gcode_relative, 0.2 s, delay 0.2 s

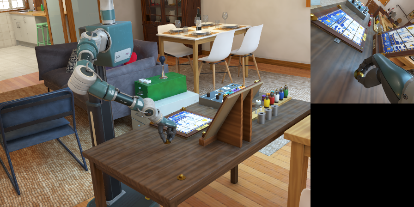R 457 -124 834, 0 0 -100, 37 93 0, 10, tips 15 33 124, 25 58 125, 6 58 125, -10 42 56, -22 42 51. Base. Camera 1354 -1438 1605, -55 76 -34, 82 56 -7

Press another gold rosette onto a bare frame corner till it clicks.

G91 G1 X7.3 Y42.9 Z-0.3 A0.0 B0.0 C0.0 S0.0
